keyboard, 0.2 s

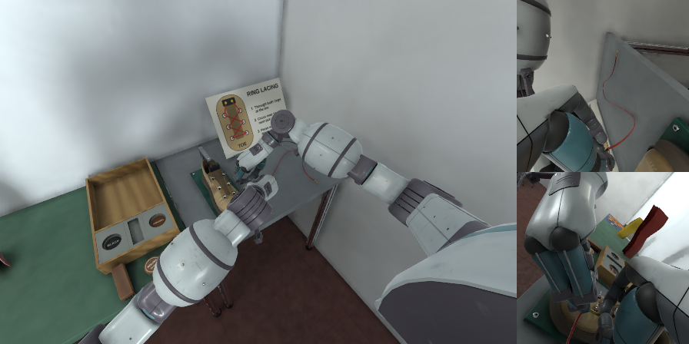R -47 593 539, -24 97 0, -83 -20 -53, 0, tips 25 48 133, 28 67 135, 9 56 78. L -25 577 491, -47 63 62, -79 0 -61, 7, tips 22 -38 154, 23 -77 155, 8 -55 93. Base. Head -23 45. Camera 1536, 0 71 70, 100 0 0

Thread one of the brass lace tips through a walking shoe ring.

L> a2 f8 w9 i3 e2 j2
